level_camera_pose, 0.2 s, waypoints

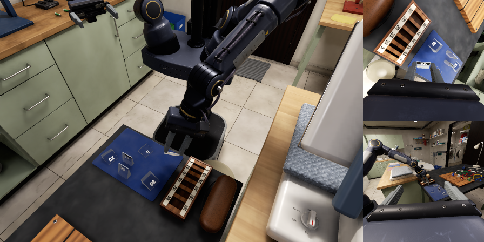R -277 294 717, 59 7 -80, -80 -1 -59, 110. L -24 511 347, -37 89 -28, -92 -38 -1, 36. Camera 584, 0 75 67, 100 1 0
R431574429559507420420499441110 L494628337463589472408462499036

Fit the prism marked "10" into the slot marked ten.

L498627335463585463407465513000
